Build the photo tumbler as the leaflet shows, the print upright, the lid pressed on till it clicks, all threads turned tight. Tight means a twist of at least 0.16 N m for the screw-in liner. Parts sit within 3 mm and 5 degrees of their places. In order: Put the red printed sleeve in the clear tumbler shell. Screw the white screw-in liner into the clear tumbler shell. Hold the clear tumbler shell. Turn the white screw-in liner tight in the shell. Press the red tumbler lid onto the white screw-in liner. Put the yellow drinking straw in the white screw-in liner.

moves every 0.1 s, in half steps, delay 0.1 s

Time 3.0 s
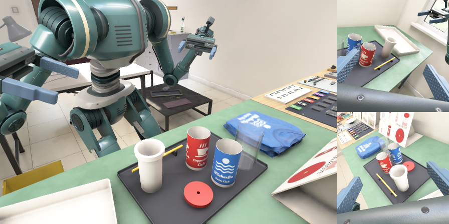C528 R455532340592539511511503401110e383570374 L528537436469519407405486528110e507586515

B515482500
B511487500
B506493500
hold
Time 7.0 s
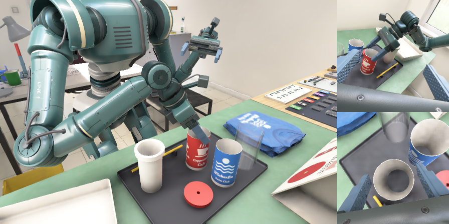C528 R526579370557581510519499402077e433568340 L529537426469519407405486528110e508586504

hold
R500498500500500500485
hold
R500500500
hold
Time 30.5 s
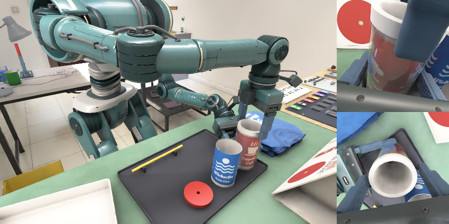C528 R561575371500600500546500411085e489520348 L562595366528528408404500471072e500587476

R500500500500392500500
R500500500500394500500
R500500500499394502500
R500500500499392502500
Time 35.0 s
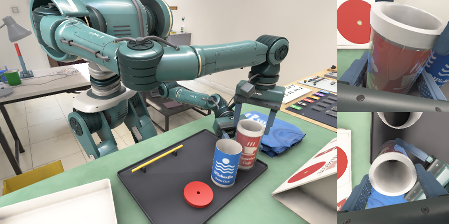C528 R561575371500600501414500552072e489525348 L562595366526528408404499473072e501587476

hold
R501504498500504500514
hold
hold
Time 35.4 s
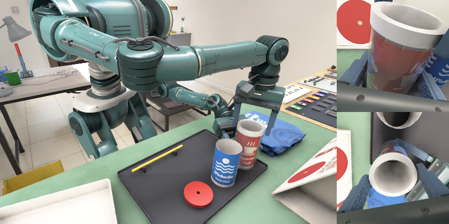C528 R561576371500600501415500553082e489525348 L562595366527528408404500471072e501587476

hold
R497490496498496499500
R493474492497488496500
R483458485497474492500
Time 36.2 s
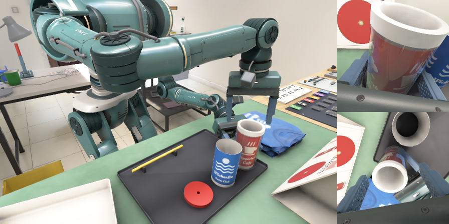C528 R553564364513599499402513514086e477521335 L562595366528528408404500471072e500587476

R441482452485428480500
R440496449483428481500
R440508449481428480500
R439522451478428481504
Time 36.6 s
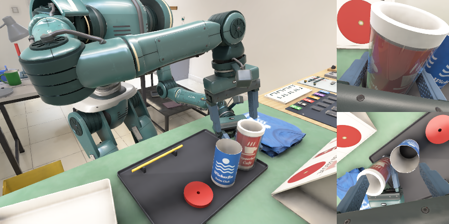C528 R542562355528596498409526467086e463521325 L562595366528528408404500471072e500587476

R445532453474430481500
R449544458472430480506
R454554462469432481500
R461564466466434479503
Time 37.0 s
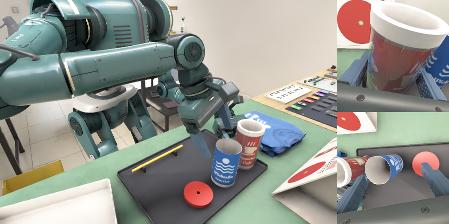C528 R531569345543590498442526423092e440524318 L562595366528528408404500471072e500587476

R471572473463436480500
R476576480467444482500
R482578487471454486500
R489572490478468490500
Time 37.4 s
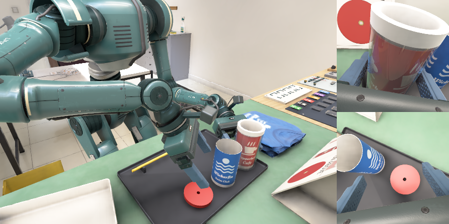C528 R524586340557582498487507401095e423528317 L562595366528528408404500471072e500587476

R494560495487482494500
R496542498495492497500
R498520499
R500504500
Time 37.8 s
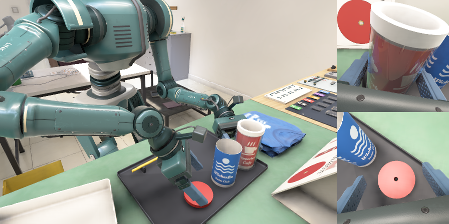C528 R524595339560580498496501400095e421531318 L562595366528528408404500471072e500587476

R500500500500500500500
hold
R500508500
R501520498
R503530499500500500490e511506501
R503532499
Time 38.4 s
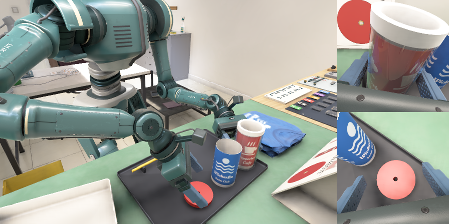C528 R524598339560580498496501400095e422532318 L562595366528528408404500471072e500587476

R503524499
R500518500
R500508500
hold
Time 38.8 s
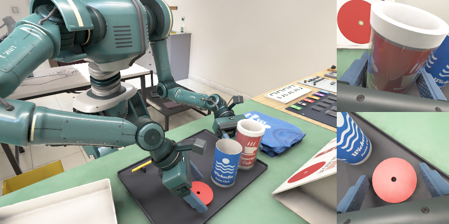C528 R524603339560580498496501400085e423534319 L562595366528528408404500471072e500587476

hold
R500500500500500500477
hold
hold
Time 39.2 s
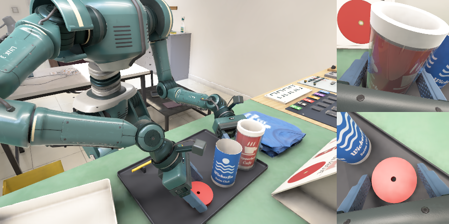C528 R524603339560580498496501400075e423534319 L562595366528528408404500471072e500587476

hold
hold
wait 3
R502478501
R502454501501498498500
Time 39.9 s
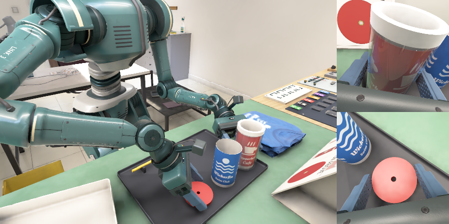C528 R524603339560580498496501400072e423534319 L562595366528528408404500471072e500587476

R505428503500498496500
R508414506500496496500
R514402513501494494500
R518396518501494494500
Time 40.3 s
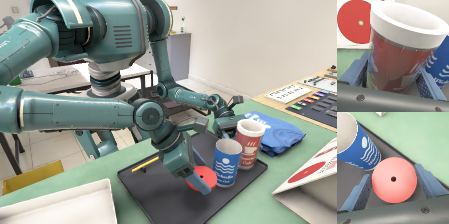C528 R526584340563578500499501400072e421528317 L562595366528528408404500471072e500587476

R525398526501494494500e512470493
R533406533500494491500e527476495
R545420546500494491500e542486496
R553436556500494491500e564490500
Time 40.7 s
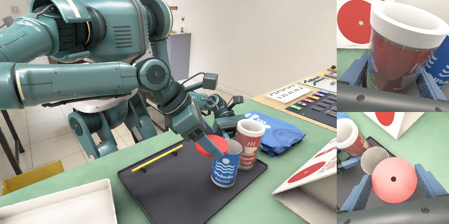C528 R531566346567574503503501400072e423523316 L562595366528528408404500471072e500587475

R564458566501492494500e578504504
R568480571501494494500e586512510
R566506571501494494500e582518515
R557522565499496493500
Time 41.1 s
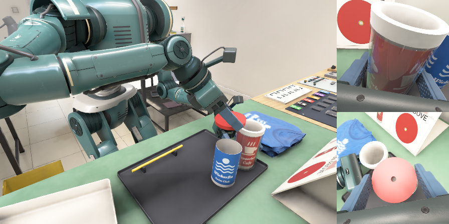C528 R544559360570571506508501400072e439524317 L562595366528528408404500471072e500587476

R546526551
R533528538
R517516519
R505506507
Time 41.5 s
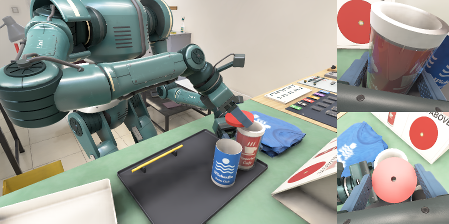C528 R553565370571570507509501400072e452528321 L562595366528528408404500471072e500587475

hold
R500500500500498500500
hold
hold
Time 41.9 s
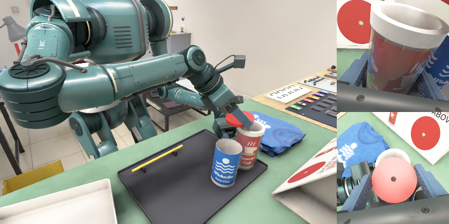C528 R553565370571570507510501400072e453529322 L562595366528528408404500471072e500587475

R514500502
R531502504
R542504505
R542506505500502500500
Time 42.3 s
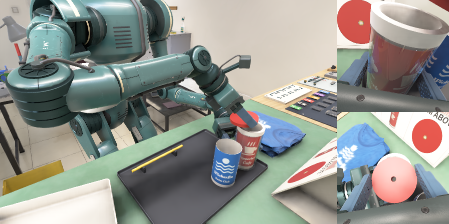C528 R557565371571570508510501400072e456529323 L562595366528528408404500471072e500587475

R531508504
R519508502500500500500
R507510499
R501510498
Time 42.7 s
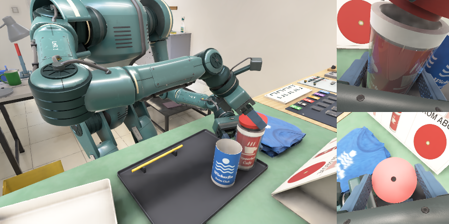C528 R563567371571570507509501400072e461530326 L562595366528528408404500471072e500587475

R496508500
R494504499
R496506500499500506500
R498508499498500513500
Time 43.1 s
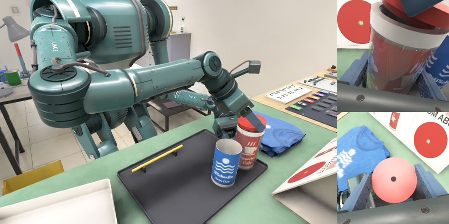C528 R562568371570571507509501400072e461531326 L562595366528528408404500471072e500587475

R503508499499500520500
R504510500498500523500
R504506500498500517500
hold
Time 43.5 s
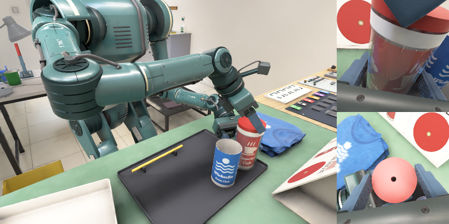C528 R563570371560580507510501400072e465529328 L562595366528528408404499471072e500587475

hold
hold
R500500500500500500514
hold
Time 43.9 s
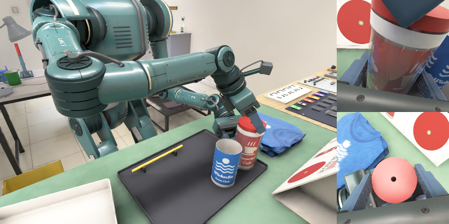C528 R563570371559580507509502400073e466528328 L563595366528528408404499471072e500587475

hold
hold
R500498500
R500488500
R500478500e503484499
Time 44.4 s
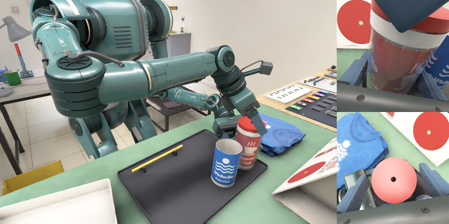C528 R563570371559580507509502400086e466528328 L562595366528528408404500471072e500587475

R500482500e503486499
Re501490498
R500500500
hold
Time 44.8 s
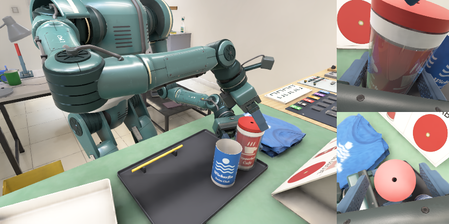C528 R563567371559580507509501400086e467526328 L562595366528528408404500471072e500587476

hold
R500500500500500500460
R500500500500500500460
R500500500500500500461
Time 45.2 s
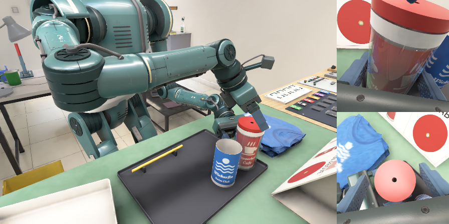C528 R563567371559580507509501400083e467525328 L562595366528528408404500471072e500587476

hold
hold
hold
hold
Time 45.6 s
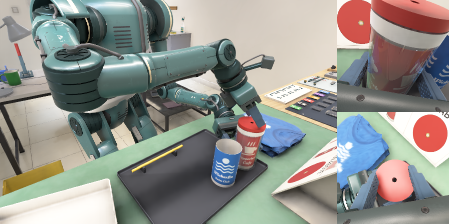C528 R563567371559580507509501400047e467525328 L562595366528528408404500471072e500587475

hold
R500502500
R500506500
R500512500
R500516500
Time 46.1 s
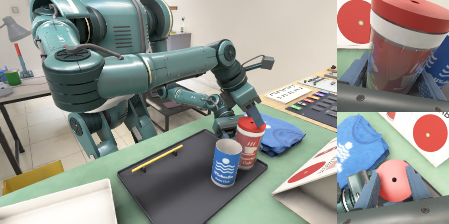C528 R563567371559580507509501400044e467525328 L562595366528528408404500471072e500587475

R500516500
R500522500
R500526500
R500526500
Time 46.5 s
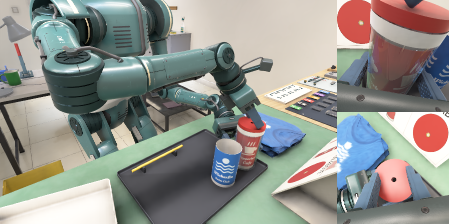C528 R563568371560580507509501400044e466526328 L563595366528528408404499471072e500587475

hold
hold
R500510500 L500500500500500500520
R498496499 L498498504
R495482493503490499500 L494490517502502501500
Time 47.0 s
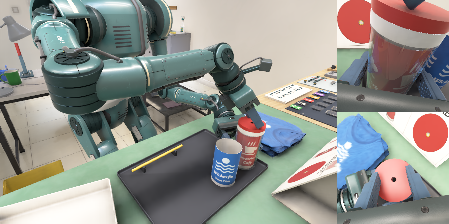C528 R563568371560580506509501400044e466526328 L562595366528528408404499471075e500587475

R486470487505478494500 L487476532503504499500
R472466475508466488500 L479466548508508497500
R463466467510456485519 L471462559513516495500
R456470459512450479500 L461460563520526496500
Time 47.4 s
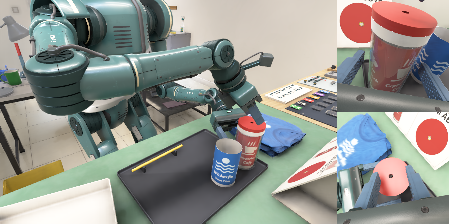C528 R560563369561577517523503403044e460525324 L560590372525530408404501474092e499588480

R451474454514448476539 L454462562525534494500
R450478452513450473500 L445468558528542493500
R450478452512456475500 L434474555530550492483
R456480459510466480500 L421482544530554492500e562478523
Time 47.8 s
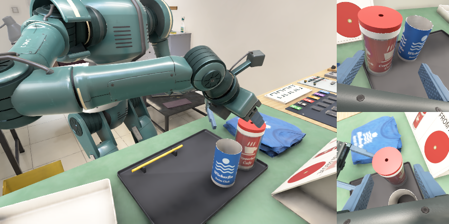C528 R550558359562564546557505418073e443528319 L551582385507545411400507496092e507587492

R466484468505476485500 L415494530528554493468e551480505
R480490482503486490500 L410510512524556496500e545482486
R493498492502494496500 L412522498523558498468e540482468
L416534482521558499500e533484449
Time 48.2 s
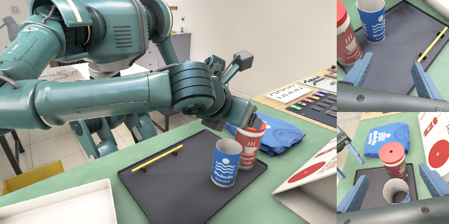C528 R543554352559554560571500430085e435531318 L534581392477561424407509535062e518583494

L421542471518556500481e526484437
R499500502 L431546464515548501500e514488434
L441546461511538501500
L455542465506526501500
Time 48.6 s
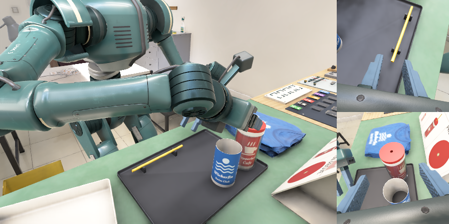C528 R542554352559554561572501430085e435531318 L517589387452570448428502569034e523580482

L467534471504516502500
L482520482
L495508493
hold
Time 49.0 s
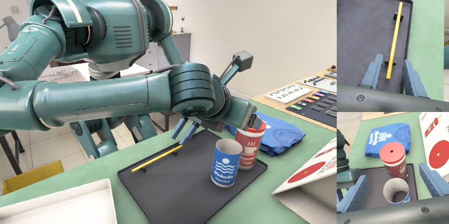C528 R542554352559554560572501430085e435531318 L510596381445572457438499578034e523579474

hold
L502512501
L504524502500498500486
L504532502
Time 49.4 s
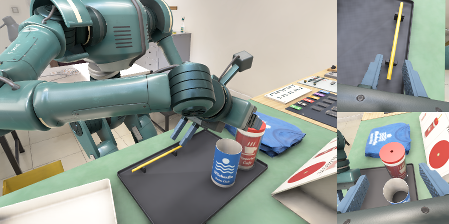C528 R542554352559554560572501430085e435531318 L510598381445572457438499578034e522580475

L502528501
L500522500
L500512500
hold
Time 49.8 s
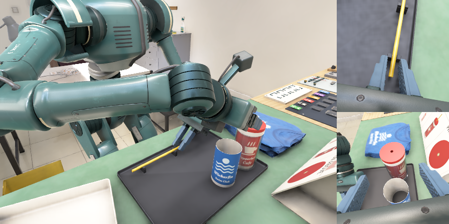C528 R542554352559554560572501430085e435531318 L510603381445571457437499578020e521580476

hold
L500502500500500500480
hold
hold
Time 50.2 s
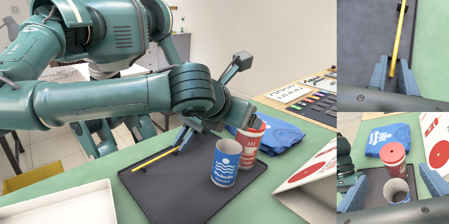C528 R542554352559554560572501430085e435531318 L510603381445572457437499578017e521580476

hold
hold
hold
L504480500496504494500
L510458498493506488500e510492494
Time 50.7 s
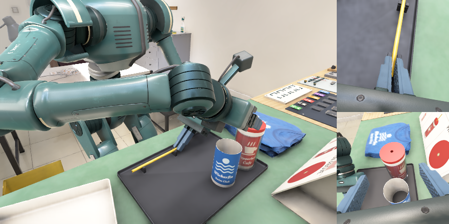C528 R542554352559554560572501430085e435531318 L510603381445572457437499578006e522580476

L518438495485512480500e520486492
L523430493480518473500e528482492
L529426494474524461500
L533424491472526456500
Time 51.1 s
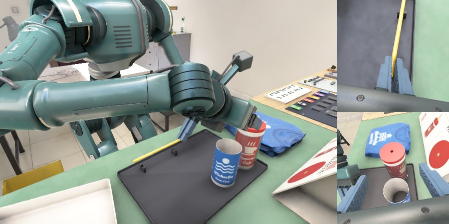C528 R542554352559554560572501430085e435531318 L514592380452574454445515582006e525577475

L536426491472528451500
L537428491474530452500
L538428490477532451500e542460487
L540430490480530448500e541458484
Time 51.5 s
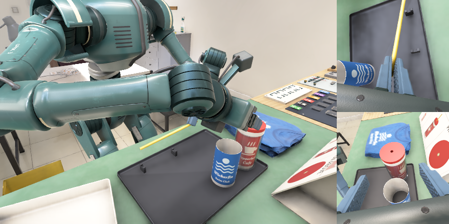C528 R542554352559554560572501430085e435531318 L522574378470579446478549584006e537568472

L541430489481530447500e542452487
L543430489483530447500e544448488
L545428490486530447500e542444487
L545432490490530446500e539442488
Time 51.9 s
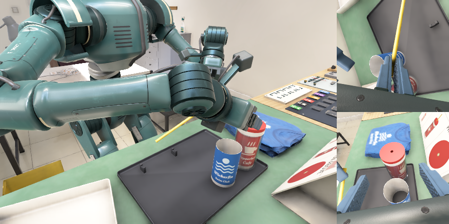C528 R542554352559554560572501430085e435531318 L530561376486580441513560579006e544560470

L547430489493530446500e537436489
L547432489496530445500e534436490
L549432490498530444500e531436491
L552432489500528445500
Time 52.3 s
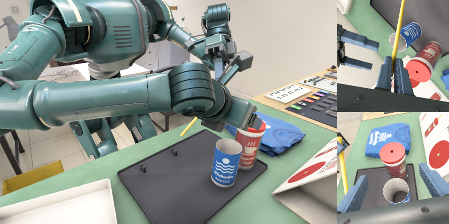C528 R542554352559554560572501430085e435531318 L540546374504578438553551568006e552547468

L552434489503528444500
L554436488505526444500
L554446488506524452500
L554458488506518461500
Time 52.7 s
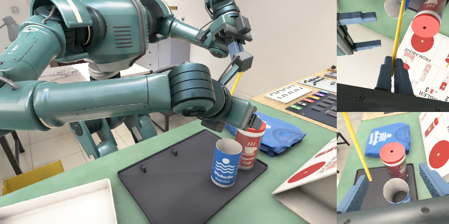C528 R542554352559554560572501430085e435531318 L552530371525573437583518553006e558530467

L549476490504512473500
L539490492503508484500
L522500495502504492500
hold
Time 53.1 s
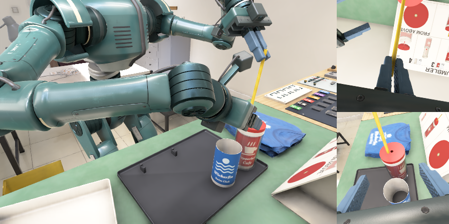C528 R542554352559554560572501430085e435531318 L561526370531571437589502546006e559526467

hold
hold
L502506501
L504512502e498514504
